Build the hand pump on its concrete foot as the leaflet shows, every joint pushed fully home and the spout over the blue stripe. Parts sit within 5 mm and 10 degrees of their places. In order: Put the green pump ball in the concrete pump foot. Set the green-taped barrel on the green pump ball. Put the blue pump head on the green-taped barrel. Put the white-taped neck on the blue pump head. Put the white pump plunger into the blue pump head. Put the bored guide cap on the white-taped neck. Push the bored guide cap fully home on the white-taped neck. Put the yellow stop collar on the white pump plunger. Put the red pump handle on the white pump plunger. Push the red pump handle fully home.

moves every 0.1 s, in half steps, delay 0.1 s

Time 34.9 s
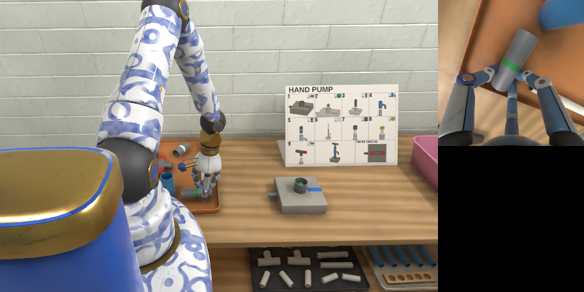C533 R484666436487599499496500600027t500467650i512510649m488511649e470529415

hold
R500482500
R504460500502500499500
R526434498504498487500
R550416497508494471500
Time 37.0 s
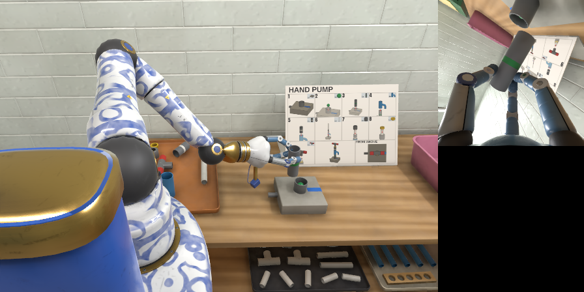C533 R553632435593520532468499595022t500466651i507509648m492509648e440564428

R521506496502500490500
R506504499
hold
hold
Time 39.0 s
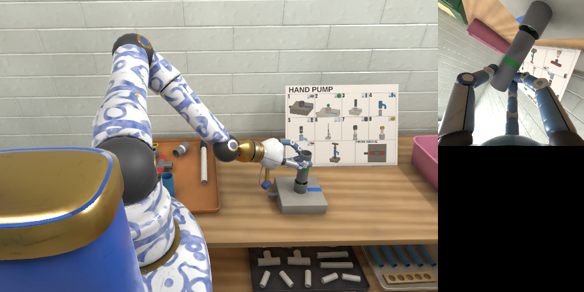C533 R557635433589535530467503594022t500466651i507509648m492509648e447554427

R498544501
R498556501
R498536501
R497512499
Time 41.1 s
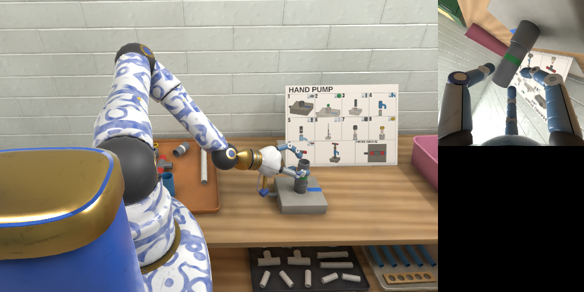C533 R554639432589535530467503594057t500457647i529517646m471517646e445558428

R424458509488494526500t500498499e470376450
R420466518485488541500t500503499m498501500
R426480526483484551500t500504500
R430486526485478555500t500505500
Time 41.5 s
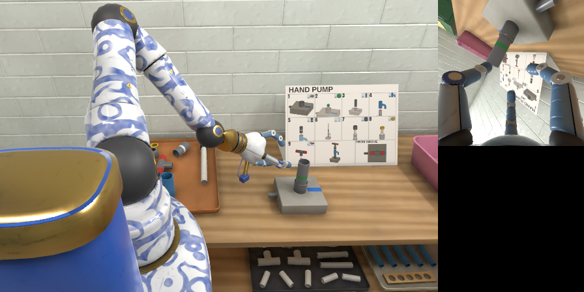C533 R539634435577556532460502592066t500456646i534520647m466520647e442537419

R428488525485472555500
R418490523487466554500
R411490523488458548500
R397488523491452536500
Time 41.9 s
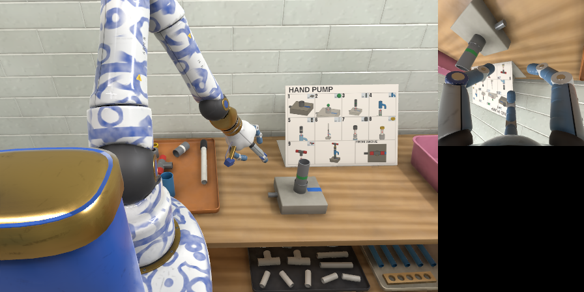C533 R518633440539584538440492579064t500460647i534520647m466520647e463508394

R388490523493450521500
R378498519494450510500
R376504515491452500500
R375506509485456496500
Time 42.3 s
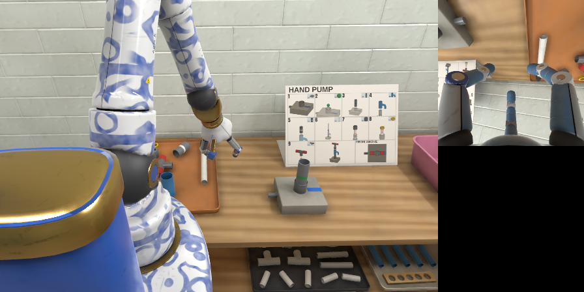C533 R497632444520588542419490558064t500460647i534520647m466520647e467504386

R372508504476458496500
R377510495464460500500
R385514489457464504500
R402518482454470510500e518514527
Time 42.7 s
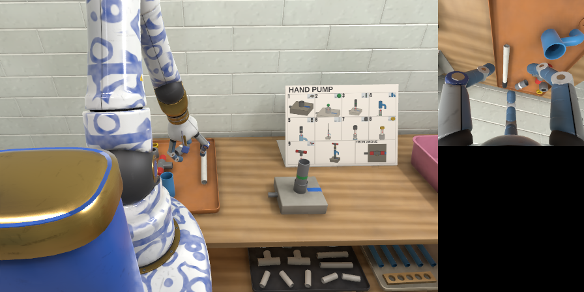C533 R468634442510596525404503529064t500460647i534520647m466520647e457504386

R419520478455478514500e522522538
R442518478467484514500
R464514482479490511500
R483508488490494507500
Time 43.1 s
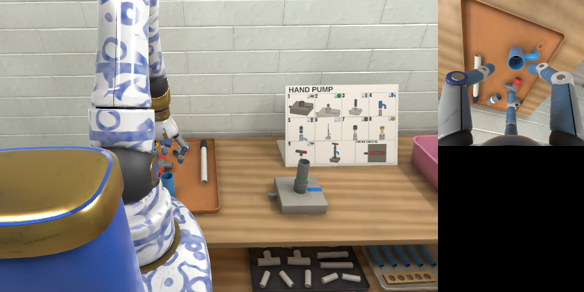C533 R455638437502600501401501516064t500460647i534520647m466520647e460507392

hold
hold
hold
R500512500t500501500i499499500m500499500
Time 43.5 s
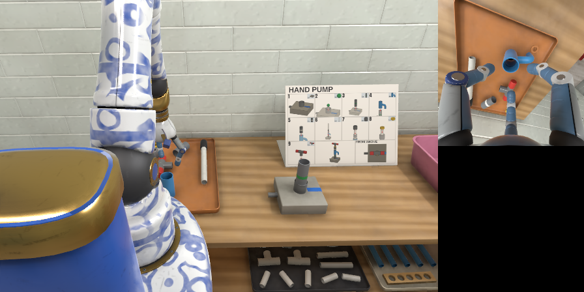C533 R454638436500600500401500515064t500460647i534520647m466520647e461507393

R500526500t500508499i490494498m509494498
R500542500t500502500i498498500m502499500
R500552500t500506499i492495498m508496498
R500552500t500499501i502501501m499501501
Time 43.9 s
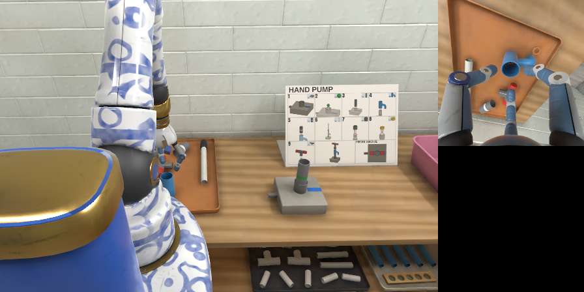C533 R454647436500600500401500515053t500464646i529517646m470517646e461512399

R500546500
R499534498
R499520498i502501500
R500508500
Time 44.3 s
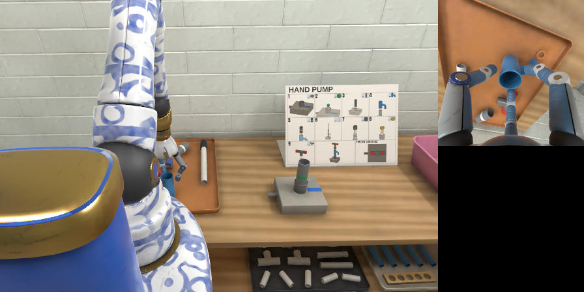C533 R454654436500600500401500515055t500464647i531517647m470518647e460516404

hold
R502500499
hold
hold
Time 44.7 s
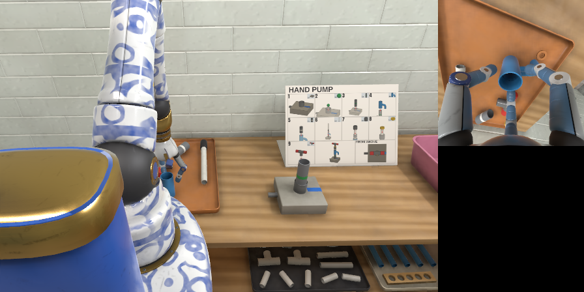C533 R454654436500600500401500515056t500464647i531518647m469518647e460517405

hold
Rt500506500i495498500m504497500
hold
Rt500506500i496498500m505497500
Rt500506500i496497500m505497500
Rt500506500i496497500m505497500
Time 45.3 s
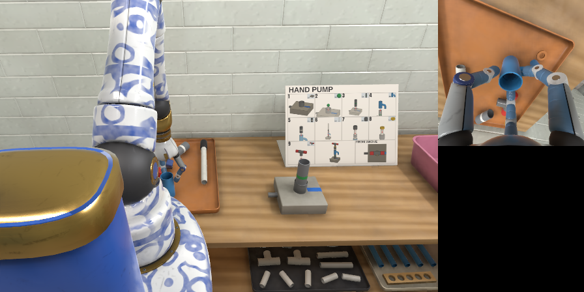C533 R454654436500600500401500515046t500470647i527516647m473515647e460517405

Rt500506500i496497500m505497500
Ri495497500m505497500
Rt500507497i492495497m508495497
Rt500519491i478487488m522487487
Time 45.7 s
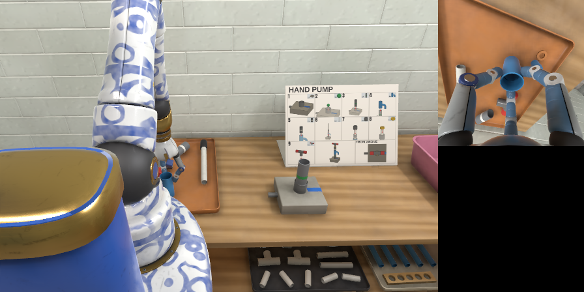C533 R454654436500600500401500515037t500474648i524514647m477513648e460517405

Rt500529484i466480477m534481476
Rt500530483i464479474m536480474
hold
hold
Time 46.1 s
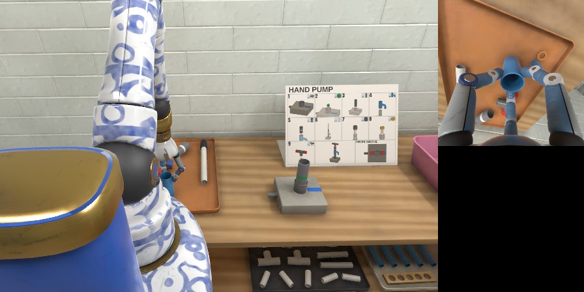C533 R454654436500600500401500515033t500477646i523513646m479512646e460517405

R500478500
R504456503502504499500i464479474
R522434509509520500500
R545424518519538502500
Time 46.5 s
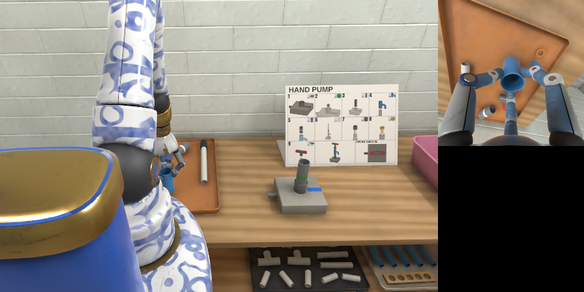C533 R456646437500600503402500521033t500477646i523514646m479512646e461511398

R561428519526550503500
R567442513529554504500
R566456507529554504500
R564464503527554504500
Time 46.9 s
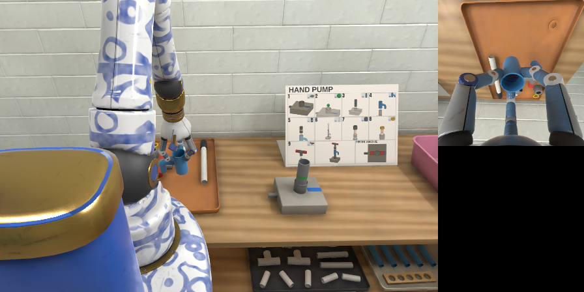C533 R467634441502598520414491551033t500477646i523514646m479512646e463504387

R563468500523556506500
R563472500521558507500
R560476499521558510500
R557478498519556511500
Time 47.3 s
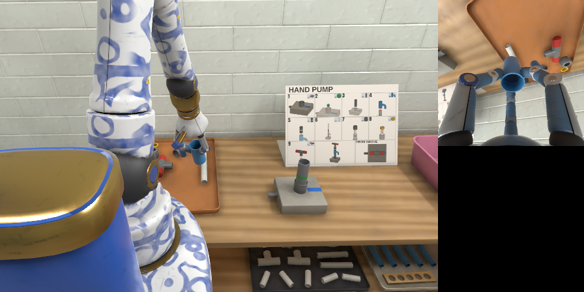C533 R482628442509593536447474581033t500477646i523514646m479512646e466500378

R556480496518556513500
R556482496516558514500m536482475
R556482496516558514500
R554482495514556515500
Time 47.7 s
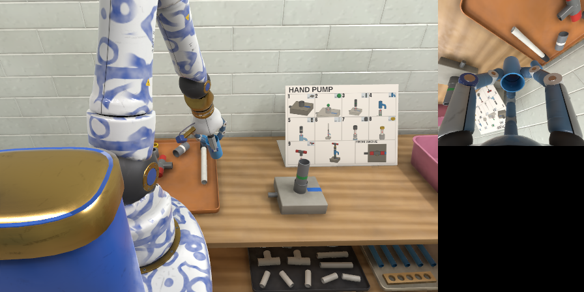C533 R494623441516590542488460591033t500477646i523514646m479513646e468499374

R555484495515558517500
R554486495513558518500
R553486494512556519500
R553486494512556519500
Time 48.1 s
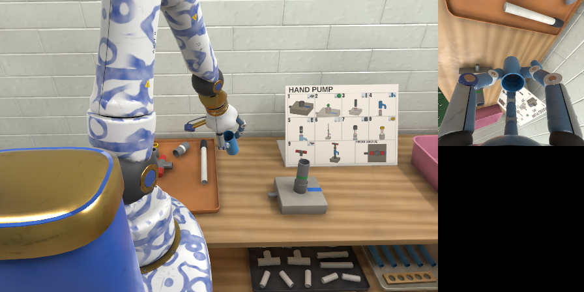C533 R506620440522588542531453583033t500477646i523514646m479513646e470499372

R555486493512556519500
R555486495511558521500
R555486495509558522500
R555488495506556521500
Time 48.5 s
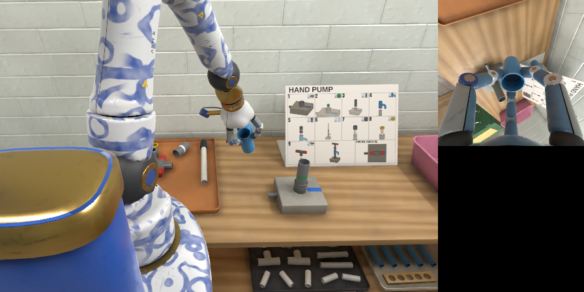C533 R518617439525589538569456558033t500477646i523514646m479513646e470499374

R557486494504556521500t500527485i464478473
R559488493502556521500
R561488492500556522500
R563488491498556523500
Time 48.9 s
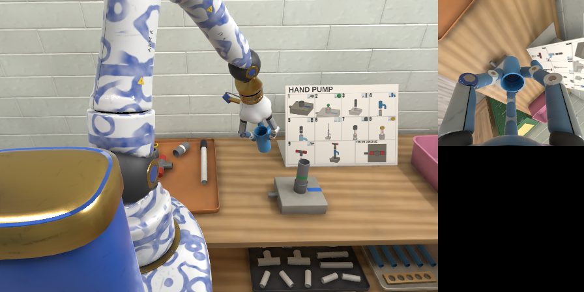C533 R530615437524593529592469523033t500477646i523513646m479513646e469502381

R565488492496556522500
R569490490492556524500
R572492488488554526500
R576494486484552526500
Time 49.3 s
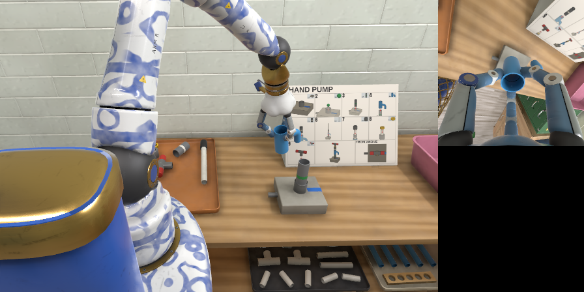C533 R544613435515598515598487484033t500477646i523513646m479513646e474509393

R576500486481548525500
R571504485483542524500e565572554
R553506485490532516500
R530506489495520507500
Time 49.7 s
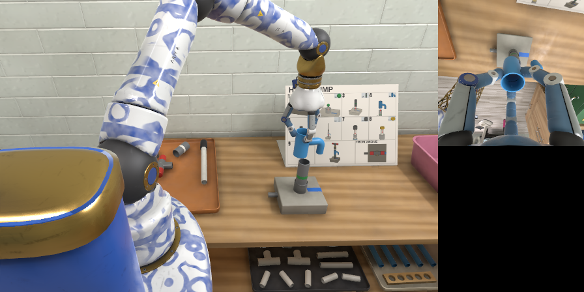C533 R557613432502600502591499458033t500477646i523513646m479513646e484520402

R513504494496510502500i463480473
hold
hold
R500498500502500499500
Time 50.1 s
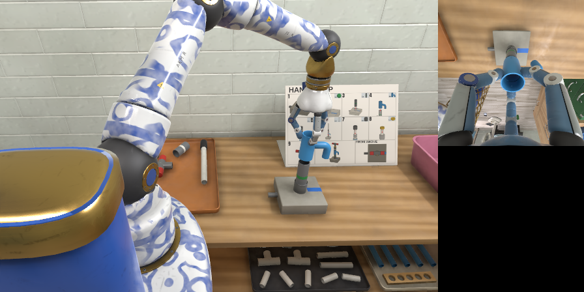C533 R560614431500600499588500452033t500477646i523514646m479513646e488525404

R500500500
R497504499501500497500
R496508500503500496500
R496512500503500496500
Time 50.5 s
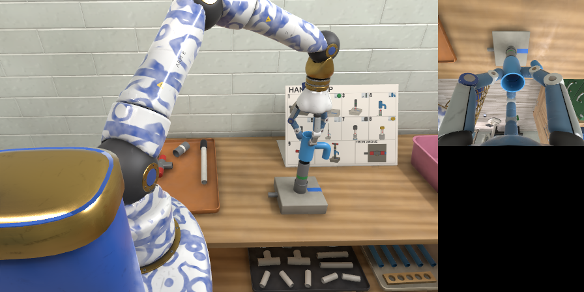C533 R559615431502600501588499452033t500477646i523514646m479513646e487524404

R499516498501500497500
R500520500
R500524500
R500538500
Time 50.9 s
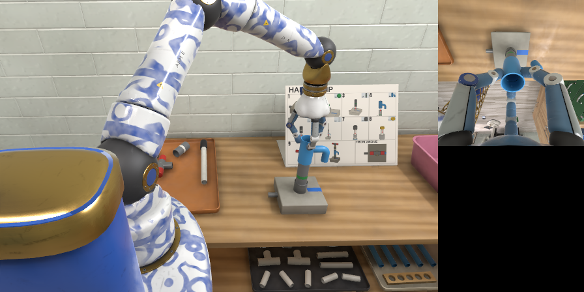C533 R559619431503600501588498452033t500477646i523514646m479513646e487525405

R500548500
R500534500
R500510500
R500500500
